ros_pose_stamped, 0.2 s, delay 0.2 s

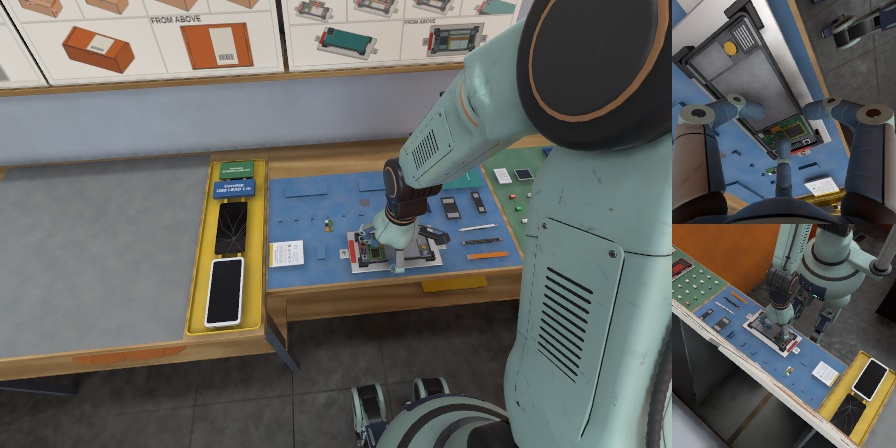R 355 49 851, -1 0 -100, -51 86 1, 46, tips 0 -31 132, 27 16 133, -27 15 132. Base. Camera 42 202 1488, 53 -6 -85, -10 -99 0
pose: {position: {x: 0.3552, y: 0.0491, z: 0.8506}, orientation: {x: 0.264, y: -0.964, z: -0.003, w: 0.002}}
gripper: {position: 0.0461}
thumb: {thumb_x: 0.0000, thumb_y: -0.0310, thumb_z: 0.1324}
index: {index_x: 0.0270, index_y: 0.0158, index_z: 0.1325}
middle: {middle_x: -0.0268, middle_y: 0.0152, middle_z: 0.1324}
base: {forward: 0.0000, left: 0.0000, turn_left: 0.000}

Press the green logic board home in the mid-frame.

pose: {position: {x: 0.3554, y: 0.0501, z: 0.8375}, orientation: {x: 0.265, y: -0.964, z: -0.002, w: 0.002}}
gripper: {position: 0.0459}
thumb: {thumb_x: 0.0000, thumb_y: -0.0307, thumb_z: 0.1324}
index: {index_x: 0.0266, index_y: 0.0161, index_z: 0.1323}
middle: {middle_x: -0.0269, middle_y: 0.0151, middle_z: 0.1323}
